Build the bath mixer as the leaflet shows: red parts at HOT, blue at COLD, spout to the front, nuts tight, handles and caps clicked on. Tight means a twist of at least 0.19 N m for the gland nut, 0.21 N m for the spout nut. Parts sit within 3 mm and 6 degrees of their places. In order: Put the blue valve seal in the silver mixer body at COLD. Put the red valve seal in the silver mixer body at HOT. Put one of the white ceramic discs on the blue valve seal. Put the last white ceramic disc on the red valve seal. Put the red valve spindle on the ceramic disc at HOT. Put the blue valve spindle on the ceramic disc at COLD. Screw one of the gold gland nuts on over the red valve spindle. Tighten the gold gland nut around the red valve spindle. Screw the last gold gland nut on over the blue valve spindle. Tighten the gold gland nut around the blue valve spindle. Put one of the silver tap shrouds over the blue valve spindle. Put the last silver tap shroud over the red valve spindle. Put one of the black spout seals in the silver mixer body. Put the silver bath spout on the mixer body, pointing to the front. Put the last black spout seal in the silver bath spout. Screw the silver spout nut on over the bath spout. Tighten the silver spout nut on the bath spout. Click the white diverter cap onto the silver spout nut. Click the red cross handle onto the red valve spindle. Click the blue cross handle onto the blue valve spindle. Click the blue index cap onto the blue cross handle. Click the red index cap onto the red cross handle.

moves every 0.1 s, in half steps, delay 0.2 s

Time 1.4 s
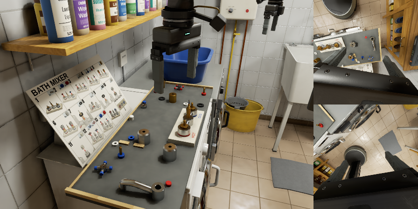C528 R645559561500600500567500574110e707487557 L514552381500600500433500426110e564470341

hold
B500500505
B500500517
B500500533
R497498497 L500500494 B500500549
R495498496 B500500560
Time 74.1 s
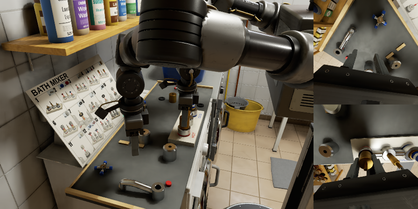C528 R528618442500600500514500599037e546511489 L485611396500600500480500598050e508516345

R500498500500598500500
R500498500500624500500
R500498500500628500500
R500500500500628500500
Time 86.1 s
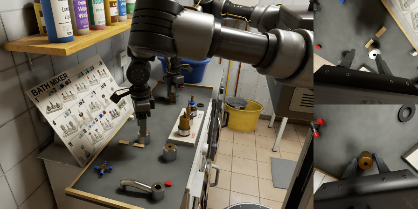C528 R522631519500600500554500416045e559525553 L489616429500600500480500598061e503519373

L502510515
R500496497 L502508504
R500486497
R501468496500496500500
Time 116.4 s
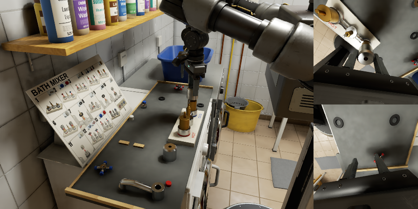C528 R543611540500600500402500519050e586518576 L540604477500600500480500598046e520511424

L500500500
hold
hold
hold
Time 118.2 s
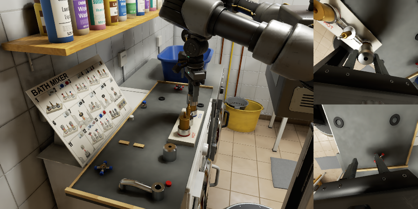C528 R543611540500600500402500519050e586518576 L540610477500600500480500598046e520515425

L498510499
L501512498
L501512498
L500512500
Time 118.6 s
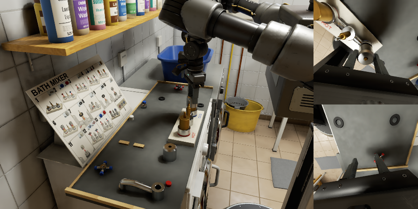C528 R543611540499600500402500519050e586518576 L540613477500600500480500598046e519517426

L500510500
L500510500
L500510500
L500510500
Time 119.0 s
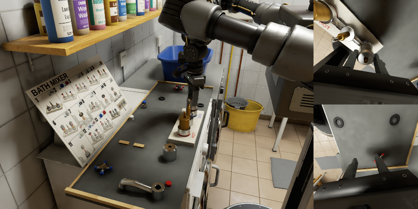C528 R543611540499600500402500519050e586518576 L540615477500600500480500598046e519519426

L501508498
hold
hold
L500500500
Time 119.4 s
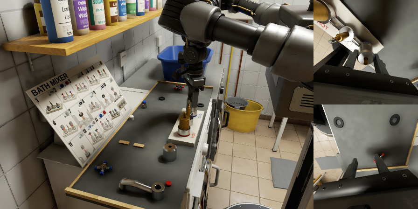C528 R543611540499600500402499519050e586518576 L540617477500600500480500598046e519520427

hold
hold
hold
L500500500500500500514
L500500500500500500512
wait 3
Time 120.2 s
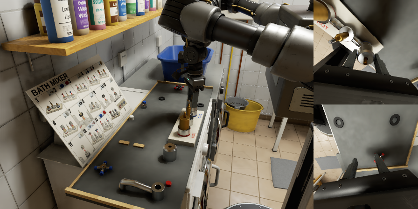C528 R543611540499600500402500519050e586518576 L540617477500600500480500598056e519520427

L501492498
L501480498
L500456497
L498432496500500500503
L489422482
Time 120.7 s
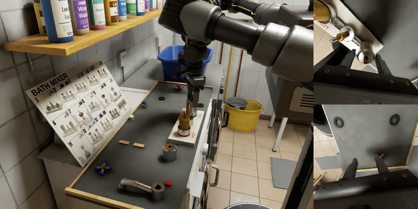C528 R543611540500600500402500519050e586518576 L540615477500600500480500598058e519519426

L478432465
L461458442
L452484424
L446504410e463492415
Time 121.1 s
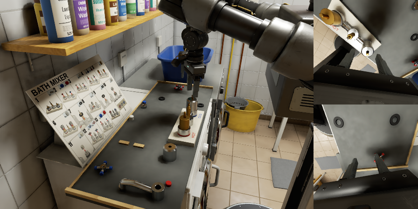C528 R543611540499600500402499519050e586518576 L538601474500600500480500598061e518509420

L443510405
L447514403
L452520400
L458528399
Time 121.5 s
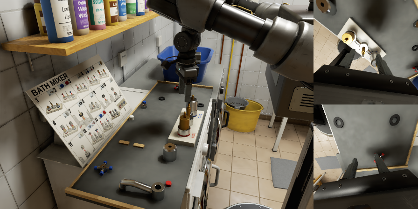C528 R543611540500600500402500519050e586518576 L528600457500600500480500598061e511507403

L464536399
L471542400e484526409
L474546400e488528407
L477542405e494528413
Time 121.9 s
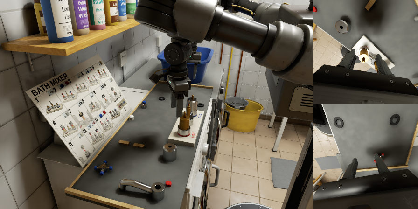C528 R543611540499600500402500519050e586518576 L519605437500600500480500598061e506511383

L479540415
L484534436
L490528460
L496518483
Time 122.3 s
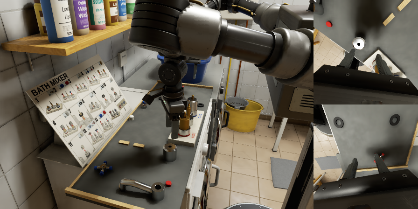C528 R543611540499600500402499519050e586518576 L514614418500600500480500598061e504517365

L501512496
hold
L500502500
hold
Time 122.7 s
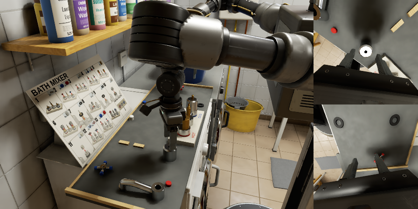C528 R543611540499600500402500519050e586518576 L513619413500600500480500598061e504521360

hold
hold
R501496498500500500497 L500508500
R502494494 L500520500
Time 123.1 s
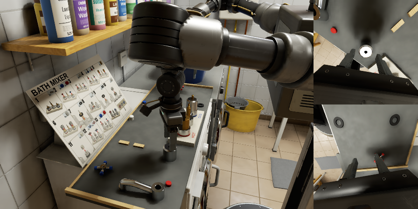C528 R543611540500600500402500519050e586518576 L513619413500600500480500598061e504521360

R505502476 L500536500
R510518455 L500544500
R517536432 L500540500
R520548416 L500530500
